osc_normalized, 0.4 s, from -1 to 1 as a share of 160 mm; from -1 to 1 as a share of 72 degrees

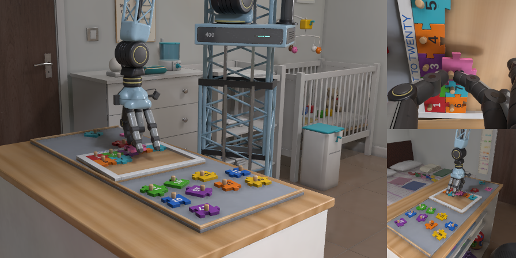R 590 -192 76, 0 0 -100, 61 80 -1, 6, tips 0 -17 176, 30 99 175, 0 12 178, -30 101 175. Base. Camera 1973 452 480, -93 -29 -24, -30 95 1

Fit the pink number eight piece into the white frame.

[0.007, 0.023, -0.058, 0.006, 0.000, 0.012, 1.00, 0.000, 0.000, 0.000, 0.000, 0.000, 0.000, 0.000, 0.000, 0.000, 0.000, 0.000, 0.000, 0.000, 0.000, 0.000]
